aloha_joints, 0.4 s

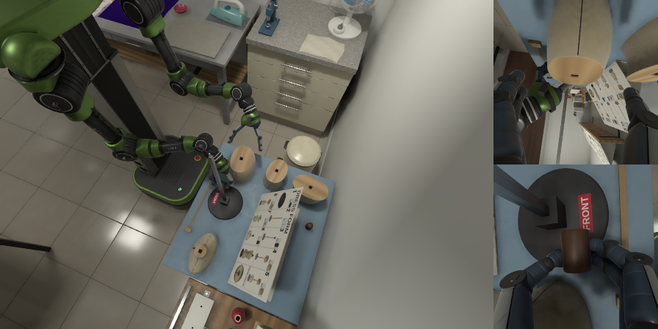R joints -24 0 102 -42 -61 -158, 543 -155 804, 22 -42 -88, -98 -6 -21, 29, tips 0 -23 144, 12 24 146, -12 24 146. L joints -3 6 106 32 -62 -155, 579 41 912, 8 -74 -67, 99 10 0, 126, tips 0 75 145, 12 -74 146, -12 -74 146. Torso joints 591. Base. Camera 804 -492 1921, -16 39 -91, 92 39 1
[-0.052, 0.113, 1.853, 0.557, -1.078, -2.699, 1.00, 0.000, 0.075, 0.145, 0.012, -0.074, 0.146, -0.012, -0.074, 0.146, -0.427, -0.008, 1.773, -0.742, -1.060, -2.765, 0.23, 0.000, -0.023, 0.144, 0.012, 0.024, 0.146, -0.012, 0.024, 0.146, 0.591, 0.000, 0.000, 0.000]

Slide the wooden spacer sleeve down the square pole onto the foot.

[-0.052, 0.113, 1.852, 0.558, -1.077, -2.700, 1.00, 0.000, 0.074, 0.145, 0.012, -0.073, 0.146, -0.012, -0.074, 0.147, -0.432, 0.053, 1.952, -0.778, -1.232, -2.718, 0.12, 0.000, -0.001, 0.135, 0.012, 0.005, 0.140, -0.012, 0.005, 0.140, 0.591, 0.000, 0.000, -0.001]
